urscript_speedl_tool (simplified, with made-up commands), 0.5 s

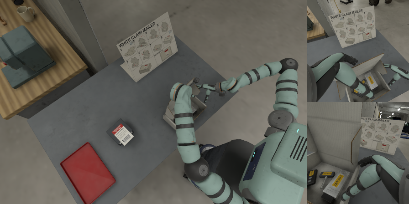R 294 981 421, -44 79 -43, -67 2 74, 81, tips 13 -11 103, 18 89 104, 4 90 105. L 165 782 358, 62 78 8, 63 -44 -64, 81, tips 13 11 103, 18 -89 104, 3 -90 106. Base. Camera 1887, 0 93 36, 100 0 0

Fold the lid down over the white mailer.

right: speedl(in_tool([-0.018, 0.001, 0.027, 0.00, 0.00, 0.00]), a=5)
right: rq_move(0)
right: set_thumb([0.000, 0.000, 0.000])
right: set_index([0.000, 0.000, 0.000])
right: set_middle([0.000, 0.000, 0.000])
left: speedl(in_tool([0.000, 0.001, 0.000, 0.00, 0.00, 0.00]), a=5)
left: rq_move(0)
left: set_thumb([0.000, 0.000, 0.000])
left: set_index([0.000, 0.000, 0.000])
left: set_middle([0.000, 0.000, 0.000])
set_base([0.000, 0.000, 0.000])
